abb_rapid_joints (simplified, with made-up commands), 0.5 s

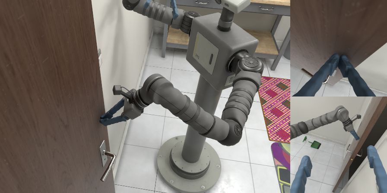R joints 99 43 -29 128 -109 95 -14, 348 -59 1432, 48 80 -37, 86 -34 38, 124. L joints 80 41 -45 85 -140 95 -21, 731 240 1212, 66 -34 -67, -46 -89 0, 0. Camera 879 833 1936, -33 -63 -71, -90 44 3
T_ROB_R: MoveAbsJ [99.4,43.3,-28.8,128.5,-108.6,95.3,-13.8], v10, fine, tool0;
T_ROB_R: g_MoveTo 124.0;
T_ROB_L: MoveAbsJ [79.8,40.5,-45.1,85.3,-139.8,95.3,-20.6], v10, fine, tool0;
T_ROB_L: g_MoveTo 0.0;

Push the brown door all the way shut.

T_ROB_R: MoveAbsJ [99.3,43.4,-28.8,128.5,-108.5,95.3,-13.8], v10, fine, tool0;
T_ROB_L: MoveAbsJ [82.3,31.7,-47.5,75.8,-143.4,90.8,-18.8], v150, fine, tool0;
